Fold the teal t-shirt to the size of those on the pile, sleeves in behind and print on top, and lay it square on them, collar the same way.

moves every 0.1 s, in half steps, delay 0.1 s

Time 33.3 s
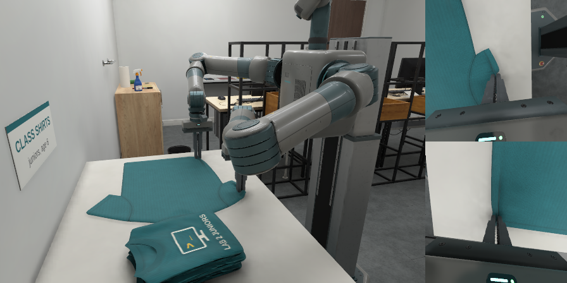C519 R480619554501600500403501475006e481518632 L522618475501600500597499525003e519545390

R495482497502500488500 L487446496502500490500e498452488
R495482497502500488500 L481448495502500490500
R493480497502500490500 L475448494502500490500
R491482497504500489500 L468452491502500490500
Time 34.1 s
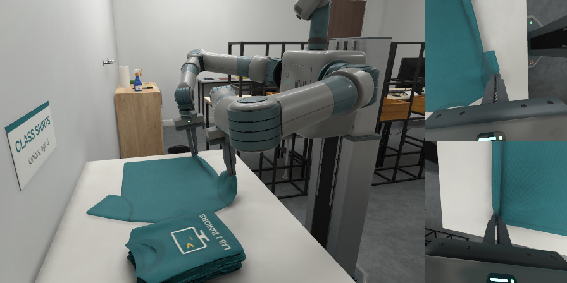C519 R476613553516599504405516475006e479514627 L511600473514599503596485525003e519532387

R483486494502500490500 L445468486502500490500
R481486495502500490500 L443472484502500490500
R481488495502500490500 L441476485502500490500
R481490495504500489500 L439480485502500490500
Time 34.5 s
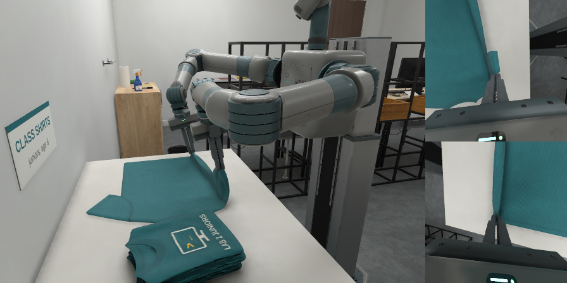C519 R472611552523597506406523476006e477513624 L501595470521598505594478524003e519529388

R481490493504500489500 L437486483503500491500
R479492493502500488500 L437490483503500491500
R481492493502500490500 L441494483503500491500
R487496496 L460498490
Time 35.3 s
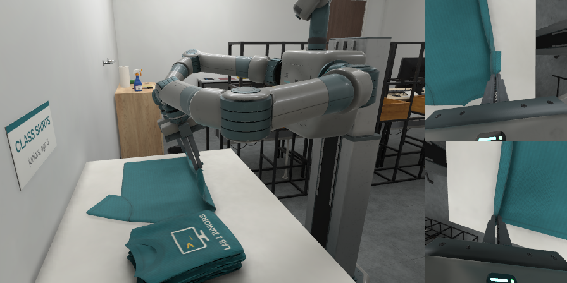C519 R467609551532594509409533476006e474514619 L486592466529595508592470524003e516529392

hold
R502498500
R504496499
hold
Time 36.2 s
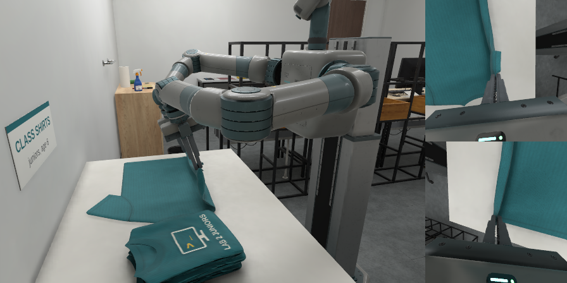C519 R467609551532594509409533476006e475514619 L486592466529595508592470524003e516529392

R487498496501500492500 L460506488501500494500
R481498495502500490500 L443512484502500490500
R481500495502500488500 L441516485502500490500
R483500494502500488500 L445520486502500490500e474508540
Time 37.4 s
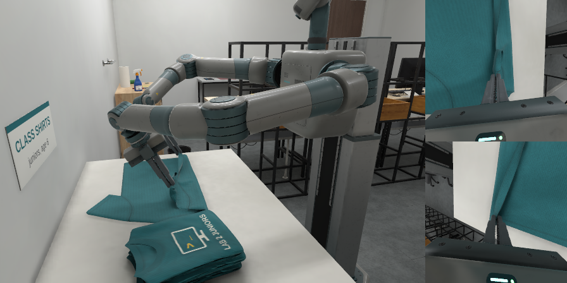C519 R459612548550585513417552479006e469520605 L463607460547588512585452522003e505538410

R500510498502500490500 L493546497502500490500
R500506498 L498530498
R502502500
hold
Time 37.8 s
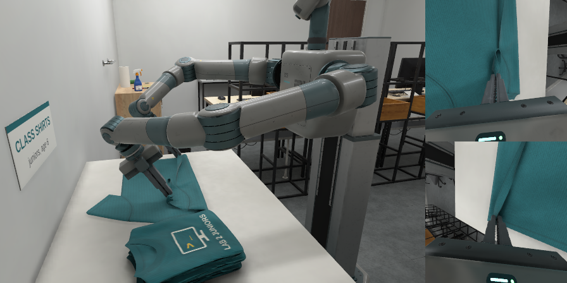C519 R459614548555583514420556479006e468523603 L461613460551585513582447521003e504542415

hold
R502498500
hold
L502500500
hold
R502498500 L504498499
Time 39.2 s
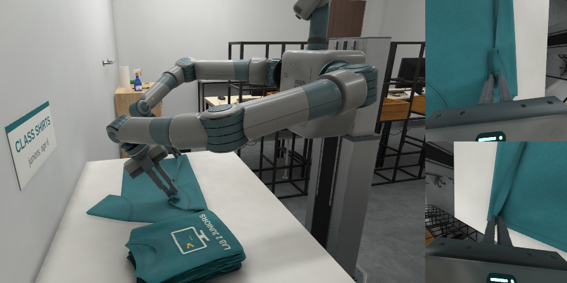C519 R459615548553584514419555479007e468523603 L465613461549586512583449522013e506542411

R496498499494500525500 L496500499495500521500
R496498499493500531509 L493500497494500525517
R493500497493500533500 L494502499494500527500
R493500497493500531506 L493504497494500527507
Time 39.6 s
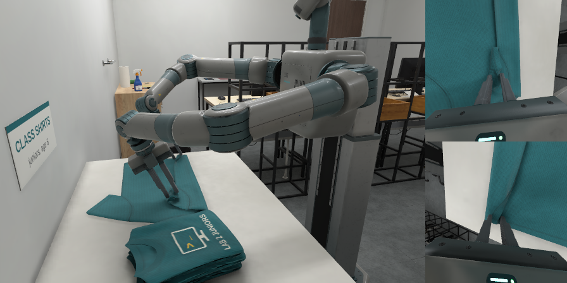C519 R457615548538592510411539477024e470519610 L464614460536593509590463523023e508540405

R495500497492500528500e512480526 L493504497496500525500
R495498497493500521500 L495502497497500519500
hold
L500498498499500504500
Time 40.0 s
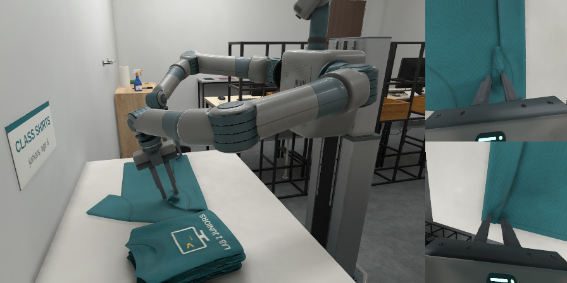C519 R456615548524597506406525476030e472515615 L463614460525597506594475524029e510538401

hold
L502498500
hold
hold
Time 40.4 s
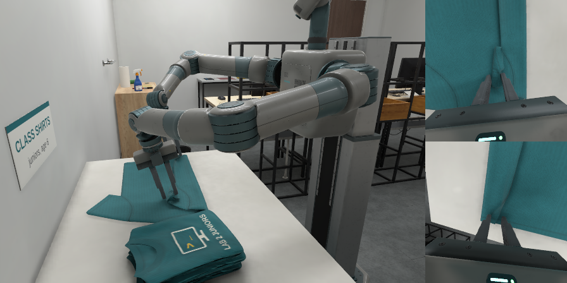C519 R456615548524597506406525476030e472515615 L462614460524597506594475524029e510538401

hold
hold
R502502500498500514500 L498504500498500514500
R500508500494500529500 L496510503494500527500
R500510500492500538500 L497512505491500536500
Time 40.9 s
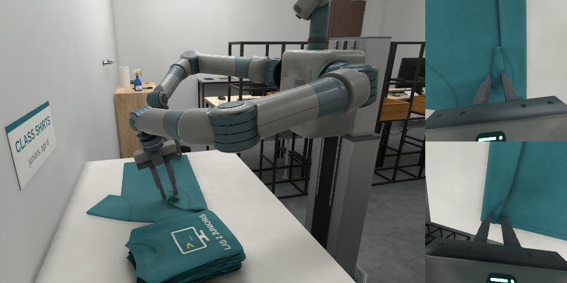C519 R456615548520598505405521476030e474515617 L462615460520598505595480525029e512538399

R500508500491500536500 L495510507492500538500
R493504497494500525500 L486508502494500525500
R487500494 L475504498498500512500
R481500493 L467500493
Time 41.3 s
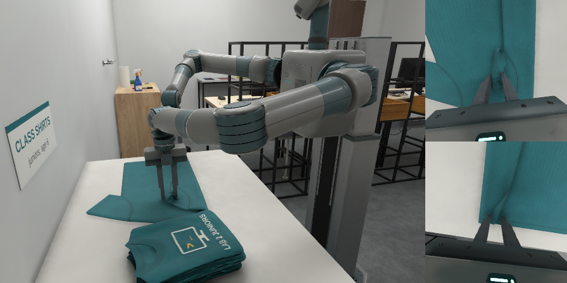C519 R455617548501600501403501475030e476514622 L460617461501600500597499525030e513538396

R479500495 L466500491
R481498495 L466498491
R483496494 L468498491
R483498494 L468498491
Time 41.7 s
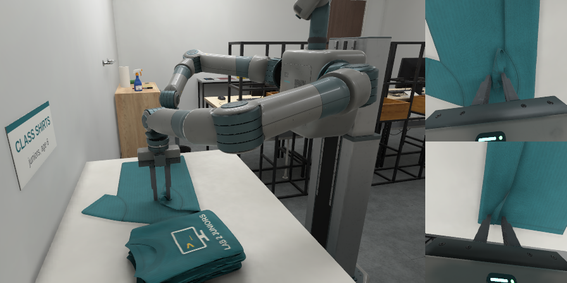C519 R451617547500600500403500475030e475515620 L454617459501600500597499525030e512538399

R481498493 L468498491
R481498493 L466498491
R481498495 L466498491
R481498495 L466500489
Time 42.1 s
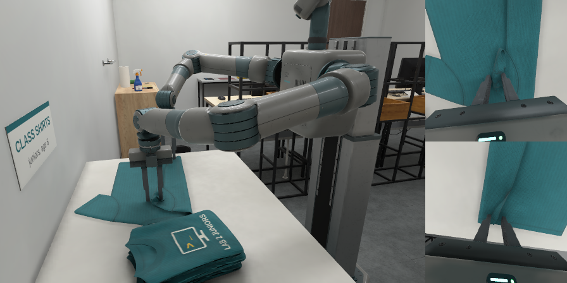C519 R448617545500600500403500475030e474515618 L447617458501600500597499525030e510538402

R481498495 L468500491
R481498495 L468498491
R481496495e494498487 L468496491500500502503
R481480493e494492485 L472480490
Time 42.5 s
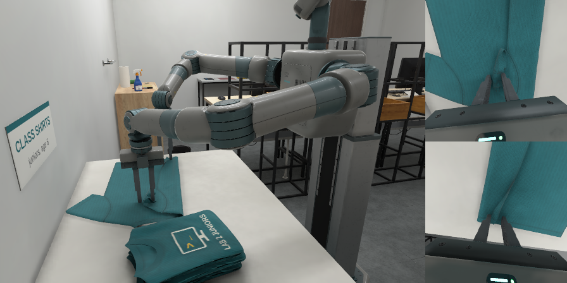C519 R444617545500600501403500475030e473515617 L441617456501600500597499525032e508538405

R478462491e496480486 L478464491
R476444491 L480444491
R472436492 L480436491500500500503
R472436492 L480434491
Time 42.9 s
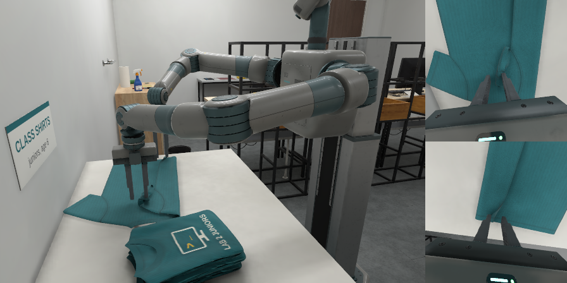C519 R440610543500600500403500475030e473511615 L437611454500600500597500525036e507533406

R477446493 L485446492
R487464496 L491464495
L498482498
hold
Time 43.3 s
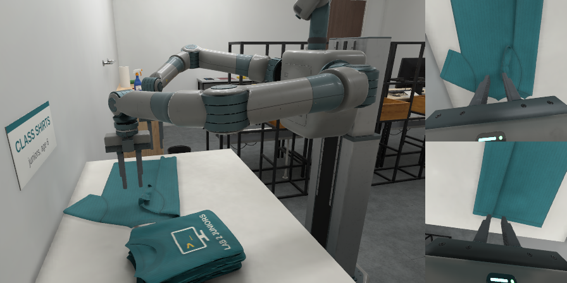C519 R436602543500600500403500475030e473508614 L434602453500600500597499525036e506529407

hold
hold
R512506498 L523500494
R522514497 L547502491500500502497
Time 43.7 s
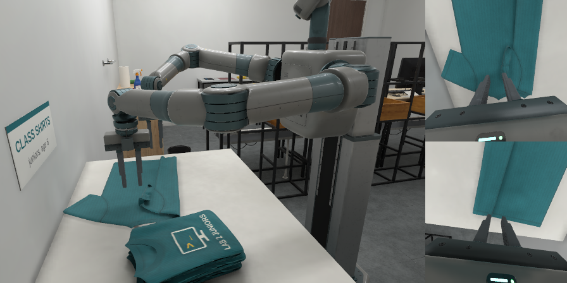C519 R436602542500600500403500475030e473508614 L435602453500600500597500525036e506529407

R534524495 L573506487
R540526494 L587512485500500500500
R544530493 L593526484
R542530496 L593538484500500498497
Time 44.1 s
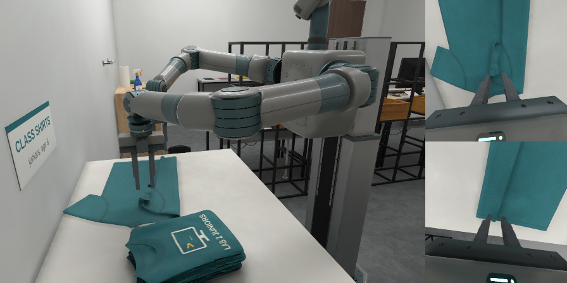C519 R442607542500600500403500475030e473510615 L448604451499600500597501525033e513531395

R538528496e498510498 L585544485
R532524497e497508496 L571540487
R522520497e497506496 L547532493
R512520498 L524526496
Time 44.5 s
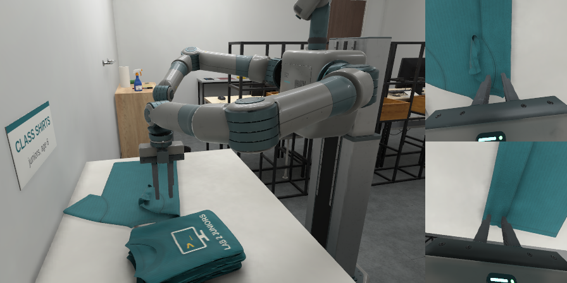C519 R448612541500600500403500475030e473512615 L461612449499600500597501525030e520535387

R506522499 L508524499
R504526499 L504524499
R502524500 L502524500
R504520501 L504520501
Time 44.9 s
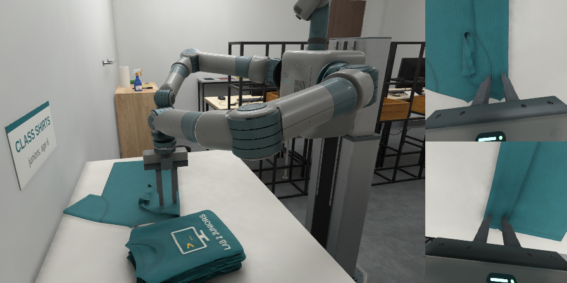C519 R448617541500600501403500475030e473514614 L462617449500600500597500525030e520538387

R510510502 L512512502
R519504505 L523504505e503496495
R525500506 L533500507e507494491
R532500509 L540500510e509502491
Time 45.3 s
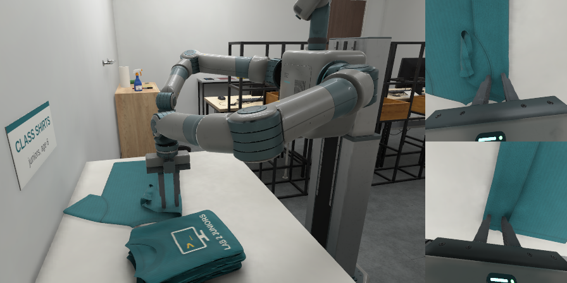C519 R451618542500600500403500475030e473515615 L465618450500600500597500525030e521537387

R536500509 L544500512e510504488
R540500510 L548500513
R542500510 L552500512
R542498512 L557500514
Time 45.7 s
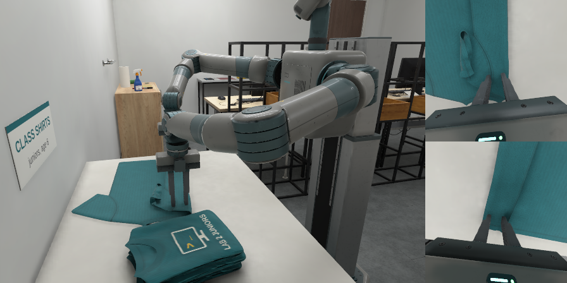C519 R457618543500600500403500475030e474515618 L473618452499600500597501525030e523538384

R545500513 L559500513
R545500513 L559500513
R546500513 L557500514
R546500513e506498511 L557500514
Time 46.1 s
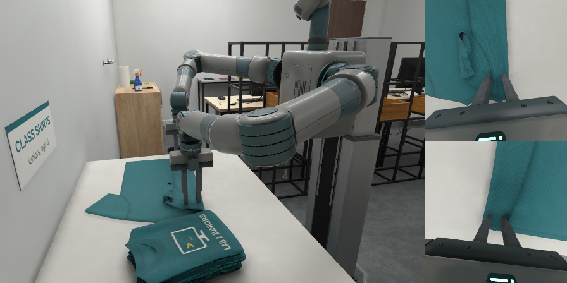C519 R465618546500600500403500475030e476515622 L483618455499600500597501525030e525539382

R544500512 L555500514
R540498512 L552500512
R538500510 L548500513
R536500511 L544500512
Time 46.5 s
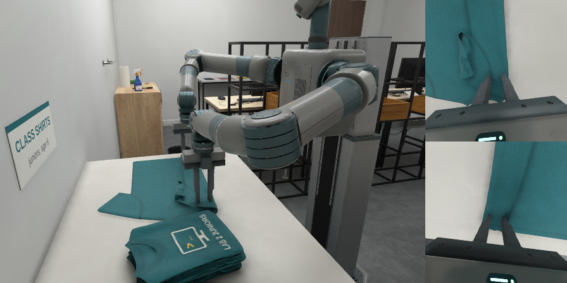C519 R472618548500600500403500475030e477515625 L492618457500600500597501525030e527539381

R532500509 L540500510
R527500506 L533500507
R517500504 L523500505
hold
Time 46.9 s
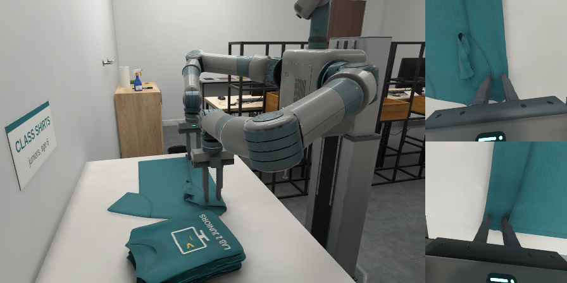C519 R476618549500600500403500475030e478515626 L498618459500600500597500525030e528540380

hold
hold
hold
R502486500 L502486500
R500472500 L498472498
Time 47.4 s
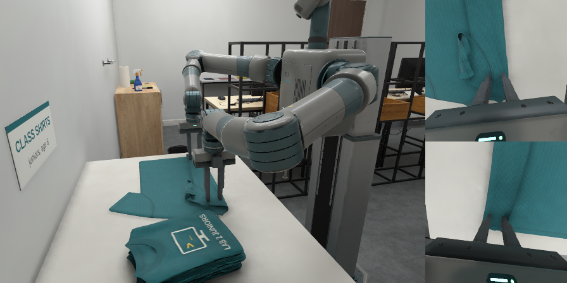C519 R477618549500600500403500475030e478515626 L498618459500600500597500525030e528540380

R490462498 L483460496
R479460495e502472498 L467456495
R467466493 L453462495
R458474492 L440470493
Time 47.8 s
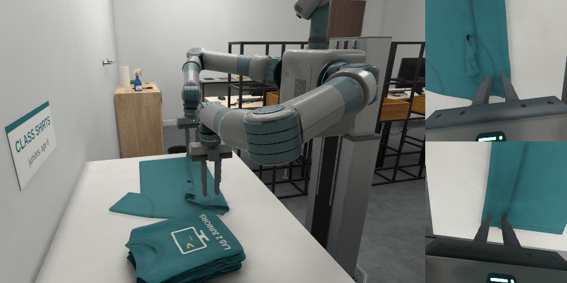C519 R473611549500600500403500475030e479511627 L493611458500600500597500525030e526536380

R454480491 L432478492
R450484489 L426482491
R446486490 L420484490e477482522
R442488489e489494479 L415486489
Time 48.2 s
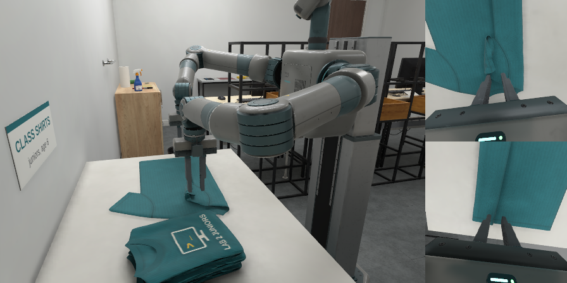C519 R464609547500600501403500475030e478510624 L480608456500600500597500525030e523533383

R440492489e489494479 L411490489
R437494487e486494476 L409492487
R437498487 L407498488
R435498488500500502497 L407498488500500502497
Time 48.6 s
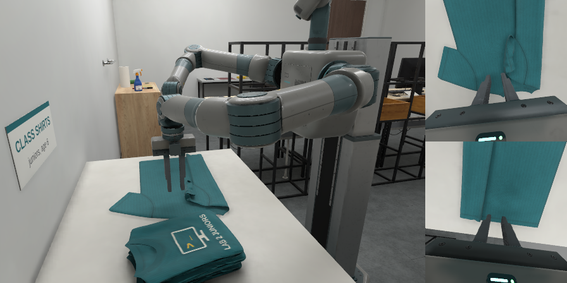C519 R453608545500600500403501475030e476509620 L464606454501600500597499525030e518531389

R435500488 L407502490500500502497
R435502488 L409502489
R439504487 L409504487
R442506489 L411506489
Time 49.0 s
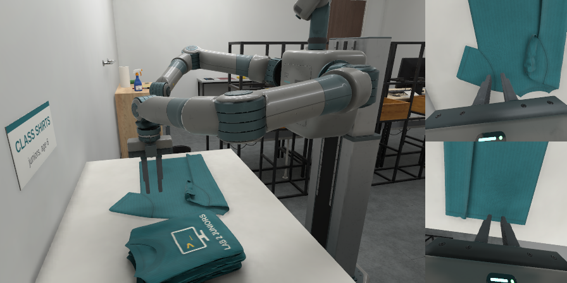C519 R441608543500600501403500475027e473510615 L447607452501600500597499525027e512532398

R442508491 L415510489
R446510490 L420514490
R450512489e484512464 L426516491
R454516491 L434520492
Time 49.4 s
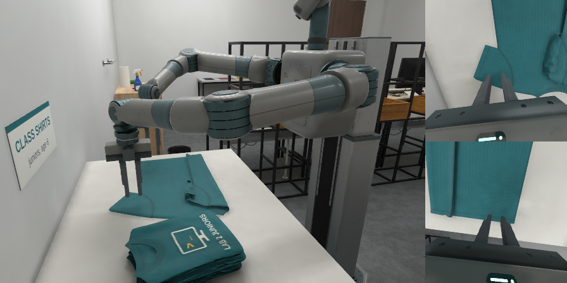C519 R431611541500600501403500475027e471513610 L432610450501600501597499525027e506533408

R460522492 L442528493
R469528493 L452536491
R479522495 L469528495
hold
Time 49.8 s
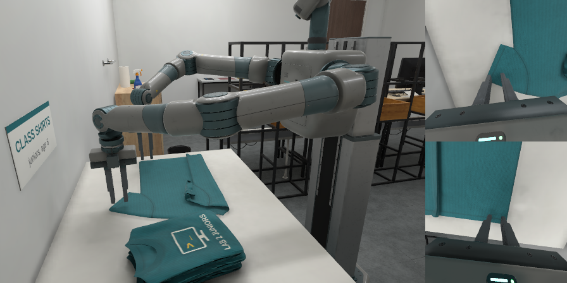C519 R424615539500600501403500475027e469516605 L422615449501600501597499525027e502536418

hold
hold
R504498499500500500500
hold
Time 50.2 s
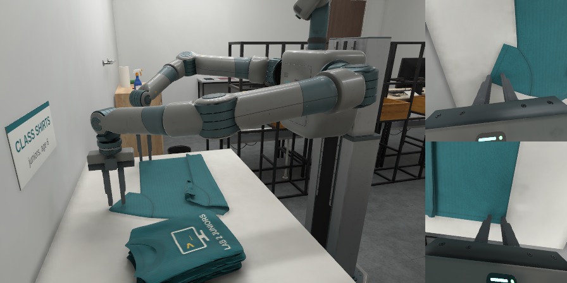C519 R424615539500600500403500475027e469516605 L422615449500600500597500525027e501537419

R502500498 L504500497
R500502498 L504504497
R497504496 L505506493
R491508497 L504508489
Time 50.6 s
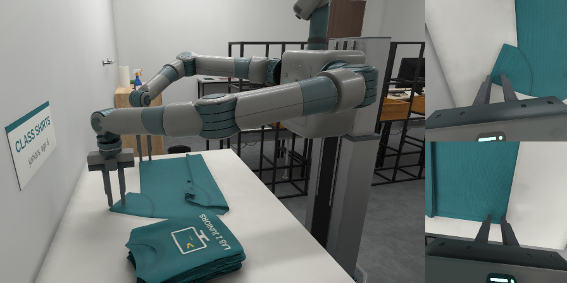C519 R423616539500600500403500475027e469517604 L422616448500600500597500525027e502537419

R489510496 L504510489
R493512497 L505512491
R498510498 L503512495
R500508500 L504508497
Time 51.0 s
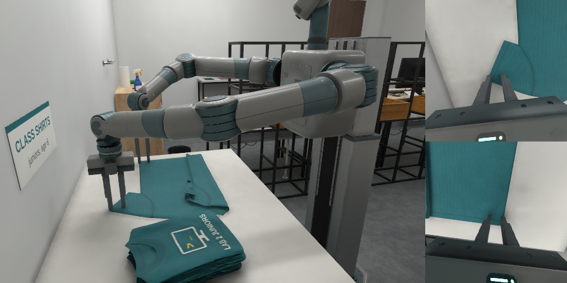C519 R422619539500600501403500475027e468519603 L422619446500600500597500525027e502538418

R502504500
hold
hold
R504502499 L504502501
R506502501500500500494 L506502501500500500494
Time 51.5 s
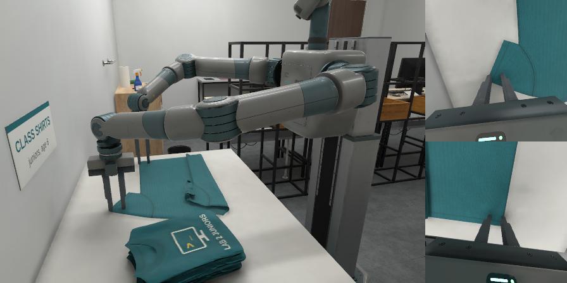C519 R422619539500600501403500475027e468519603 L422619447500600500597500525027e502539418

R508502501 L508502501
R508500501500500500494 L510502500500500500494
R508500501 L510502500
R509502503500500500495 L510502500500500500495
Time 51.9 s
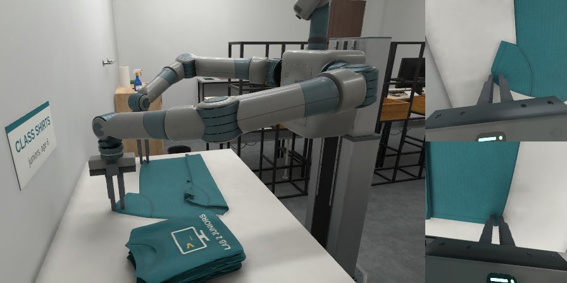C519 R422619539500600500403500475015e468519603 L423619447500600500597500525015e503539417

R510502502 L510502500
R510502502500500500497 L510502500500500500497
L508502501
R508502501 L508502501
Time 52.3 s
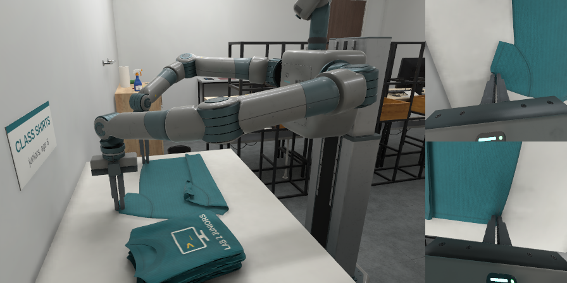C519 R424619539500600500403500475006e468519604 L424619447499600500597501525005e503538415

hold
L506502501
hold
L504502499500500498495
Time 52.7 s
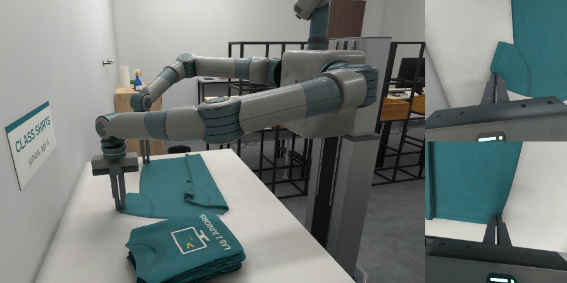C519 R424619539500600500403500475006e468519605 L425619447499600500597501525005e503538415

hold
hold
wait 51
L502496500
L502490500
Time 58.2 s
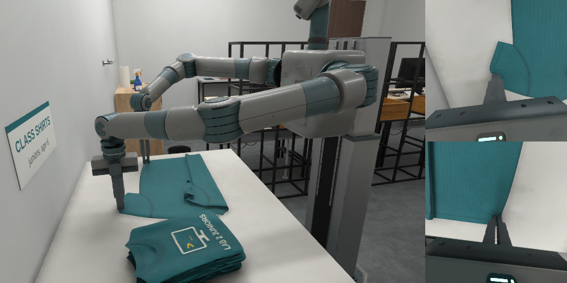C519 R424619539500600500403500475006e468519605 L425619447500600500597500525000e503538415

L502484500
L502480502500500502518
L503480504
L503482508500500500521
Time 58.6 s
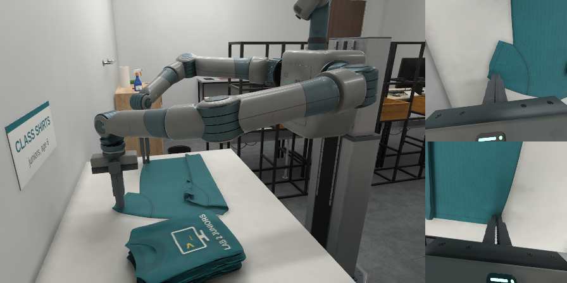C519 R424619539500600500403500475006e468518605 L425616447500600500597500525018e503537415

L503484510
L502484512
hold
hold
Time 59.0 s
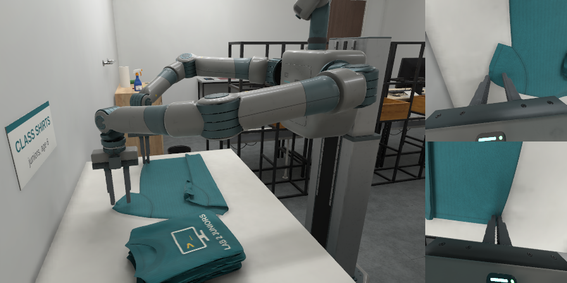C519 R424619539500600500403500475006e468518605 L425614449500600500597500525035e503536416

hold
hold
L507508503
L509520509
L509526509
